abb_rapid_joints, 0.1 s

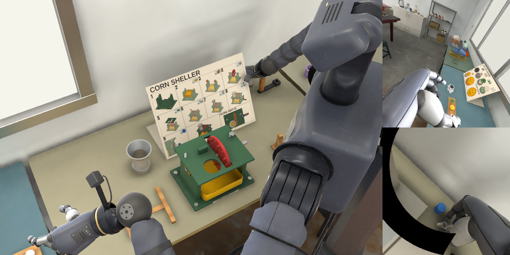R joints 31 73 -85 77 3 -19 107, 408 -568 814, 0 0 -100, 90 -44 0, 4, tips 15 33 124, 16 61 125, 6 44 70, -10 40 62, -21 40 57. L joints 3 61 3 128 13 -79 129, 537 439 1220, 83 -15 -53, -18 -98 0, 51, tips 15 -2 125, 15 -93 125, 6 -44 74, -10 -40 66, -22 -39 60. Torso joints 859. Base. Camera 65 708 2071, 27 -59 -76, -90 -43 1
T_ROB_R: MoveAbsJ [30.6,73.4,-85.2,77.3,2.7,-19.3,107.1], vmax, fine, tool0;
T_ROB_R: g_MoveTo 3.8;
T_ROB_R: Set_thumb [14.9,33.4,123.8];
T_ROB_R: Set_index [15.6,60.5,124.6];
T_ROB_R: Set_middle [6.1,43.8,70.4];
T_ROB_R: Set_ring [-10.0,40.2,62.1];
T_ROB_R: Set_little [-21.1,39.9,56.6];
T_ROB_L: MoveAbsJ [2.7,61.4,3.1,128.1,13.0,-79.0,128.8], vmax, fine, tool0;
T_ROB_L: g_MoveTo 51.4;
T_ROB_L: Set_thumb [14.8,-1.8,124.5];
T_ROB_L: Set_index [14.8,-92.6,125.1];
T_ROB_L: Set_middle [6.2,-43.7,74.3];
T_ROB_L: Set_ring [-9.8,-39.9,66.2];
T_ROB_L: Set_little [-21.5,-38.9,59.7];
Set_torso [859.4];
Set_base [0.0,0.0,0.0];

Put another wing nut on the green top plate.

T_ROB_R: MoveAbsJ [30.7,73.6,-85.2,77.5,2.9,-19.4,106.9], vmax, fine, tool0;
T_ROB_R: g_MoveTo 0.0;
T_ROB_R: Set_thumb [15.8,42.7,120.8];
T_ROB_R: Set_index [16.9,51.6,121.7];
T_ROB_R: Set_middle [6.1,43.8,67.4];
T_ROB_R: Set_ring [-10.0,40.1,59.5];
T_ROB_R: Set_little [-20.6,39.8,55.2];
T_ROB_L: MoveAbsJ [2.7,61.4,3.0,128.1,12.9,-79.0,128.8], vmax, fine, tool0;
T_ROB_L: g_MoveTo 51.5;
T_ROB_L: Set_thumb [15.4,-2.1,124.8];
T_ROB_L: Set_index [14.7,-91.8,125.1];
T_ROB_L: Set_middle [6.3,-43.7,74.6];
T_ROB_L: Set_ring [-9.9,-40.0,66.1];
T_ROB_L: Set_little [-21.3,-38.9,59.7];
Set_base [-0.2,0.0,0.0];
